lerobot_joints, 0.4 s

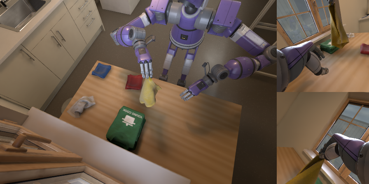R joints 88 46 -38 122 52 -59 31, 552 -73 1212, 53 37 -77, 63 43 64, 0, tips 15 41 125, 22 51 126, 3 51 126, -13 47 122. L joints 84 70 -67 128 56 -37 45, 477 127 1003, 15 -38 -91, -87 40 -31, 40, tips 15 -19 124, 21 -74 126, 4 -74 125, -12 -75 121. Torso joints 442. Base. Camera 908 73 1816, -37 -24 -90, -39 92 -8
{"right_j1.pos": 87.7, "right_j2.pos": 45.9, "right_j3.pos": -37.6, "right_j4.pos": 122.2, "right_j5.pos": 51.6, "right_j6.pos": -58.5, "right_j7.pos": 31.0, "right_grip.pos": 0, "right_thumb_x.pos": 14.9, "right_thumb_y.pos": 41.3, "right_thumb_z.pos": 124.9, "right_index_x.pos": 22.1, "right_index_y.pos": 51.4, "right_index_z.pos": 126.0, "right_middle_x.pos": 3.0, "right_middle_y.pos": 50.5, "right_middle_z.pos": 125.7, "right_ring_x.pos": -12.8, "right_ring_y.pos": 47.2, "right_ring_z.pos": 122.0, "left_j1.pos": 83.6, "left_j2.pos": 70.3, "left_j3.pos": -67.4, "left_j4.pos": 128.2, "left_j5.pos": 55.7, "left_j6.pos": -36.7, "left_j7.pos": 45.3, "left_grip.pos": 41, "left_thumb_x.pos": 14.6, "left_thumb_y.pos": -19.4, "left_thumb_z.pos": 124.2, "left_index_x.pos": 20.9, "left_index_y.pos": -74.3, "left_index_z.pos": 125.6, "left_middle_x.pos": 3.8, "left_middle_y.pos": -74.2, "left_middle_z.pos": 125.3, "left_ring_x.pos": -12.4, "left_ring_y.pos": -74.9, "left_ring_z.pos": 121.5, "t1.pos": 441.6, "forward.pos": 0.0, "left.pos": 0.0, "turn_left.pos": 0.0}

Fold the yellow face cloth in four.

{"right_j1.pos": 87.6, "right_j2.pos": 45.9, "right_j3.pos": -37.5, "right_j4.pos": 122.1, "right_j5.pos": 51.6, "right_j6.pos": -58.4, "right_j7.pos": 30.9, "right_grip.pos": 0, "right_thumb_x.pos": 21.4, "right_thumb_y.pos": 86.7, "right_thumb_z.pos": 95.9, "right_index_x.pos": 17.6, "right_index_y.pos": 23.1, "right_index_z.pos": 110.8, "right_middle_x.pos": 4.7, "right_middle_y.pos": 36.4, "right_middle_z.pos": 117.9, "right_ring_x.pos": -12.8, "right_ring_y.pos": 47.1, "right_ring_z.pos": 122.0, "left_j1.pos": 84.1, "left_j2.pos": 67.4, "left_j3.pos": -65.2, "left_j4.pos": 130.0, "left_j5.pos": 54.5, "left_j6.pos": -43.2, "left_j7.pos": 62.0, "left_grip.pos": 42, "left_thumb_x.pos": 14.7, "left_thumb_y.pos": -19.2, "left_thumb_z.pos": 124.2, "left_index_x.pos": 20.9, "left_index_y.pos": -74.3, "left_index_z.pos": 125.6, "left_middle_x.pos": 3.9, "left_middle_y.pos": -74.2, "left_middle_z.pos": 125.3, "left_ring_x.pos": -12.4, "left_ring_y.pos": -75.0, "left_ring_z.pos": 121.4, "t1.pos": 441.6, "forward.pos": 0.0, "left.pos": 0.0, "turn_left.pos": 0.0}
